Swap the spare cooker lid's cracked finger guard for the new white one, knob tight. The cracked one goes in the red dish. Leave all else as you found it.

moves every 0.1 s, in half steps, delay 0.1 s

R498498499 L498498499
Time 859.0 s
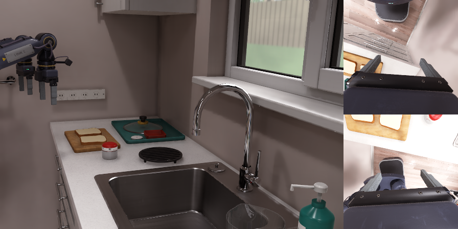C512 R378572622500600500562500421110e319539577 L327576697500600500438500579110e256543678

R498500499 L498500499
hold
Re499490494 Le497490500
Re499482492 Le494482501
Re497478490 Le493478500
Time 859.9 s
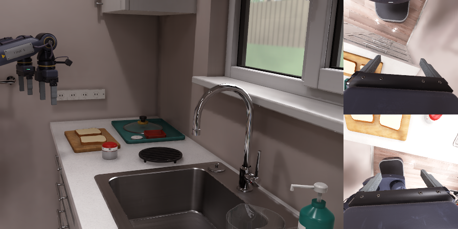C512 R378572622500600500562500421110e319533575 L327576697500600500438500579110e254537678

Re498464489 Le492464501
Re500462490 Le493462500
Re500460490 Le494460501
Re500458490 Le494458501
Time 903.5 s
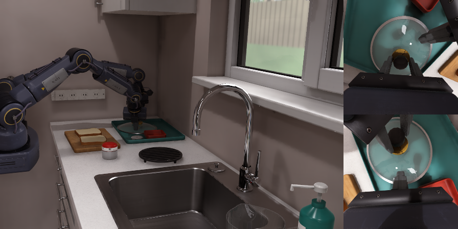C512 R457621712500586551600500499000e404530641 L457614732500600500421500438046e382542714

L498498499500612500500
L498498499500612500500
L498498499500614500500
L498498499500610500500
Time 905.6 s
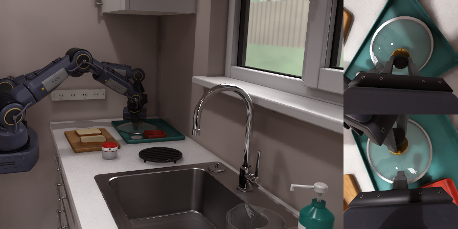C512 R457621712500586551600500499000e404530641 L457614732500600500555501583036e380545722

L496500499502500501490
L498500499502500501490
hold
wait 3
L498500499500484500500
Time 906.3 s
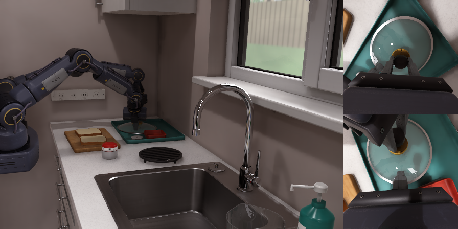C512 R457621712500586551600500499000e404530641 L457614732500600500555500583036e380545722

L498500499500462500500
L498500499500430500500
L498500499500404500500
L499500497500392500500
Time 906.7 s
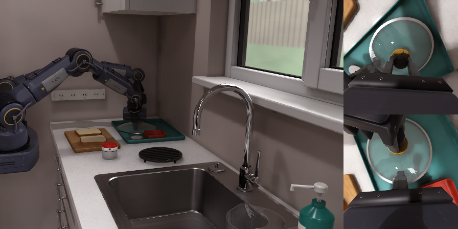C512 R457621712500586551600500499000e404530641 L457614732500600500530501595036e380544722

L499500497500388500500
L499500497500390500500
L499500497502386501500
L499500497502388501500
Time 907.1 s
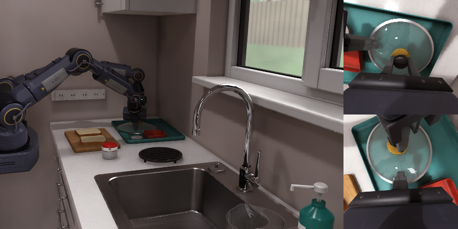C512 R457621712500586551600500499000e404530641 L457614732500600500451500587036e380543720

L499500497500388500500
L499500497500388500500
L499500497500386500500
L499500497500386500500
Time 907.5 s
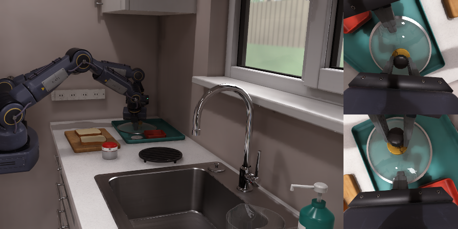C512 R457621712500586551600500499000e404531641 L457614733500600500403500524036e381542718

L499500496500388500500
L499500496500386500500
L499500496500386500500
L499500496500388500500
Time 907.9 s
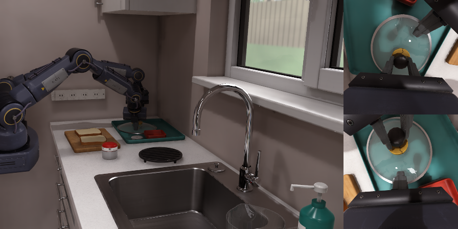C512 R457621712500586551600500499000e404531641 L457614733500600500417500444036e381542715

L499500497500392500500
L499500497500418500500e504508501
L499500497500448500500
L501498498498474499500
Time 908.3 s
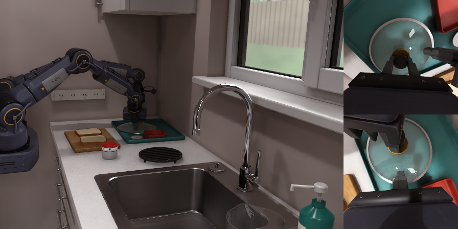C512 R457621712500586551600500499000e404531641 L457614732500600500477500403036e382542713

L501494498
L499492497
L499490497
hold
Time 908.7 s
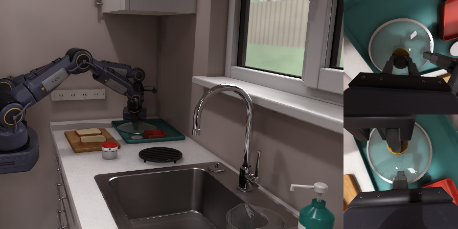C512 R457621712500586551600500499000e404530641 L457614732500600500489500401036e382542714

hold
hold
hold
hold
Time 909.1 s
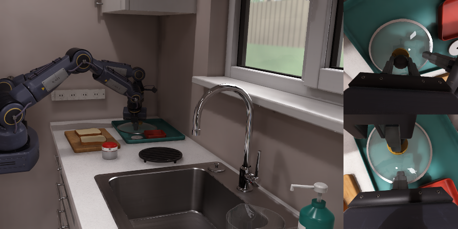C512 R457621712500586551600500499000e404530641 L457613732500600500488499401036e382542714

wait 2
L498490499
R496504499 L498478499
R496498499 L493466502
R496490499498500499540 L483458505
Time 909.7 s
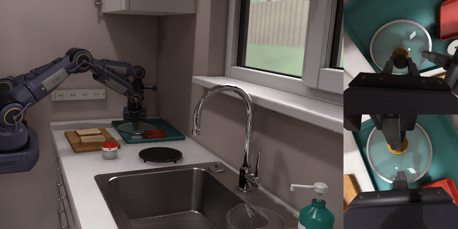C512 R457621712500586551600500499000e404530641 L457610732500600500488500401036e382541714

R496470499498500499540 L458464517
R497452501500502500540 L432478529
R498454512497508501540 L411484540
R497468525492516504540 L401484545
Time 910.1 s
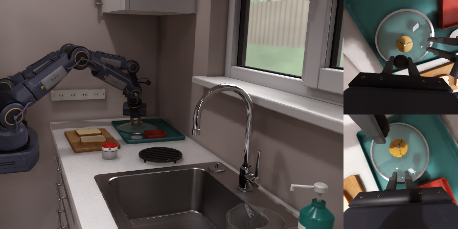C512 R457615713501587550600500498028e402528640 L447604737500600500488500401036e375530715

R500480540488528504535 L396484547
R501490551486536503500 L403488544
R500494558486542503500 L419488535
R500494558488542504500 L442490524
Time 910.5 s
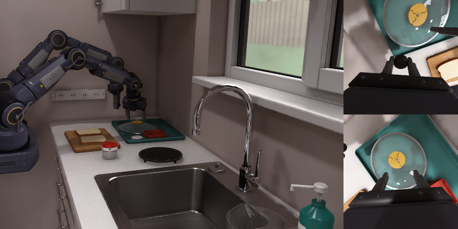C512 R457611722508591541597502476070e396530649 L426601747500600500488500401036e359515720

R501494551489538502500 L468494512
R501494543492534499500
R499496527496522499500
R498496510498510499500 L499498497
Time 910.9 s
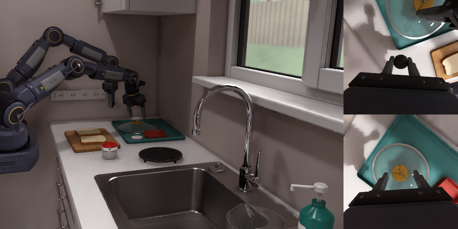C512 R458610733516594530588500452070e392541661 L421600749500600499488499401036e354511722

hold
hold
hold
hold
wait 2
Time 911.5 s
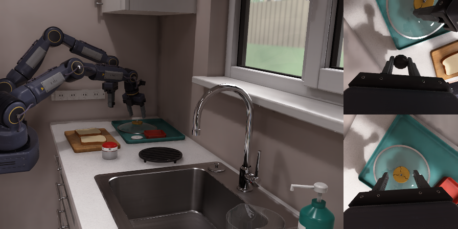C512 R458610734517594529586500450070e391544662 L421600750500600499488499401036e354511722

hold
R500500494 L499498496
hold
R498498495 L499498496
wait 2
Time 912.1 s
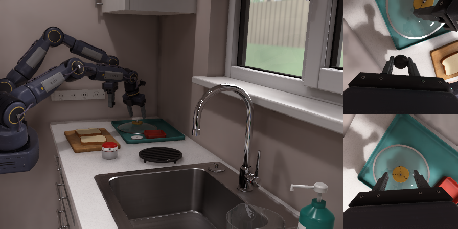C512 R458610733517594529586500450070e391543662 L421600749500600499488499401036e354511722

R499504497
R499510497
R497524497
R496532499
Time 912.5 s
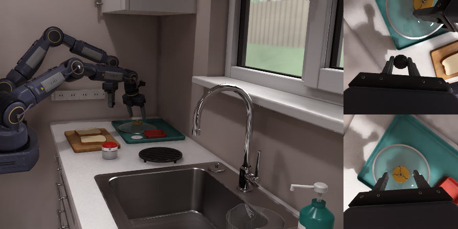C512 R458611733517594529586500450070e391544662 L421600749500600499488499401036e354511722

R496526499
R499516497
hold
hold
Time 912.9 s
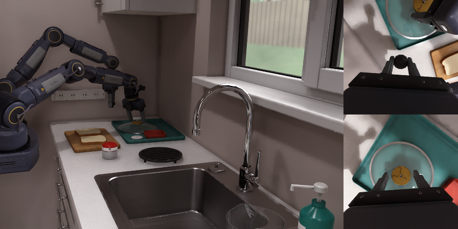C512 R457617733517594529586500450070e391545663 L421600749500600499488499401036e354511722

R497498497500500500479
hold
hold
hold
hold
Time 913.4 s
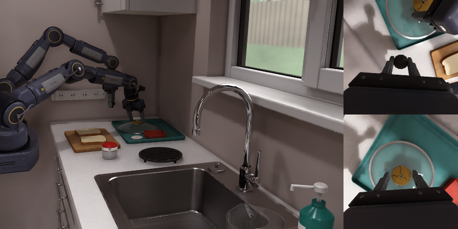C512 R457618733517594529586500450057e391545663 L421600749500600499488499401036e354511722

hold
hold
R499498497500500500492
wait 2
R499490497
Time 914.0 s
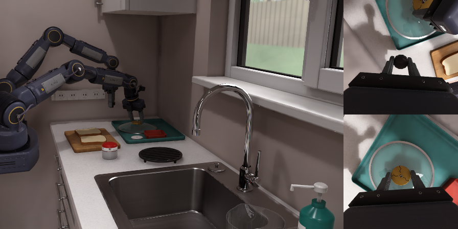C512 R457618733517594529586500450054e392546663 L421600749500600499488499401036e354511722

R499480497
R499464496
R502454490
R515462471
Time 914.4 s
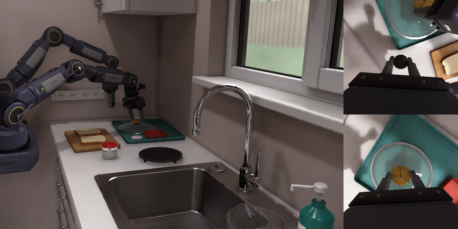C512 R457614733517594529586500450054e391544663 L421600749500600499488499401036e354511722

R529482449e509480480
R544498425
R553508411
R555514405
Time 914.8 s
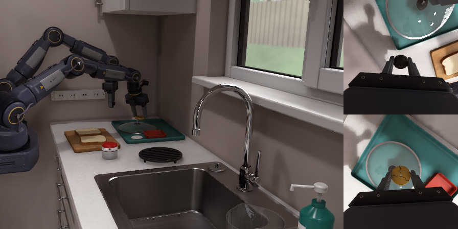C512 R463609724517594529586500450054e393539658 L421600749500600499488499401036e354511722

R555514405
R555512405
R555512407
R543510428
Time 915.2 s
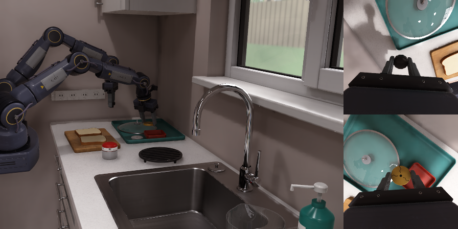C512 R476612704517594529586500450054e401535648 L421600749500600499488499401036e354511722

R528506453
R513502477
L498498499
hold
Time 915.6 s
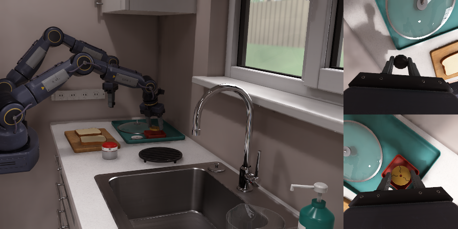C512 R483614693517594529586500450054e406535643 L421600749500600500488500401036e354511722

hold
hold
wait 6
R496504499
R496510501e499508508
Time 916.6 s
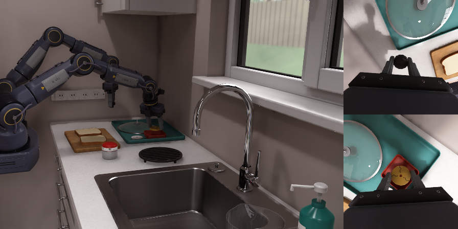C512 R483615693517594529586500450054e406535643 L421600749500600500488499401036e354511722

R496522501e500514511
R496532501
R494536500
R496528501
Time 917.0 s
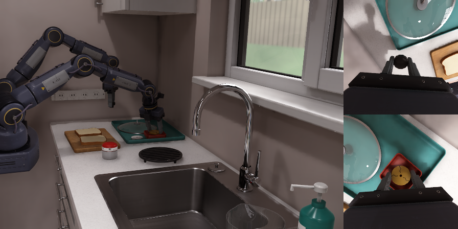C512 R482620694517594529586500450054e406537644 L421600749500600500488499401036e354511722

R496516501
R498504499500500500510
hold
R499498497
hold
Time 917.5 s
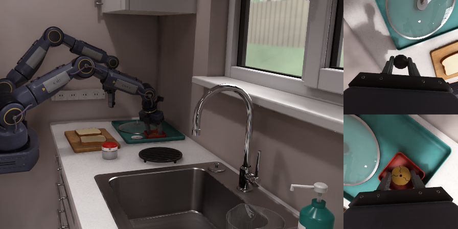C512 R482623694517594529586500450054e406539645 L421600749500600500488499401036e354511722

hold
hold
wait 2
R498490499
R496478499501500498506
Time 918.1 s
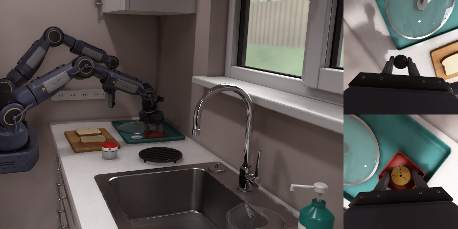C512 R482623694517594529586500450064e406539645 L421600749500600500488499401036e354511722

R497460497
R491452495500504500500
R473462486500510500500
R451482478499516502500
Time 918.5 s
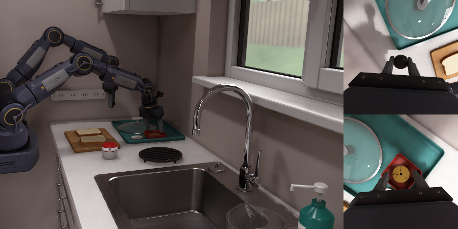C512 R482616694518594529586500449070e404534644 L421600749500600500488499401036e354511722

R432494469500524500500
R425502467500528500500
R431504469500526500500e444456507
R447504475500518500500e457472508
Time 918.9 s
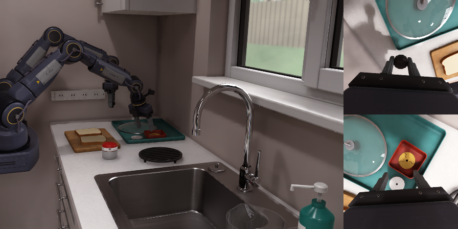C512 R467615687523594526575500434070e390519644 L421600749500600499488499401036e354511722

R469502485500510500500
R488500493
hold
hold
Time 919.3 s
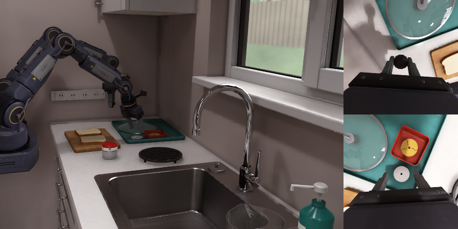C512 R461615685524594524570500429070e387517644 L421600749500600499488499401036e354511722

hold
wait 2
R499504497
R499512497
R499524497
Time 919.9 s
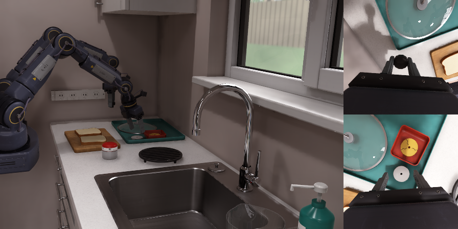C512 R462616685524594524571500429070e387517644 L421600749500600500488499401036e354511722

R499532497
R499534497
R498528499
R499516497
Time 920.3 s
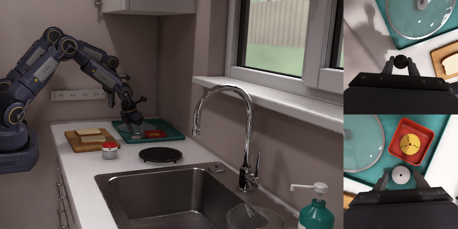C512 R462623685524594524571500429070e389520645 L421600749500600500488499401036e354511722

R499506497
hold
R496498499500500500479
hold
R498498499
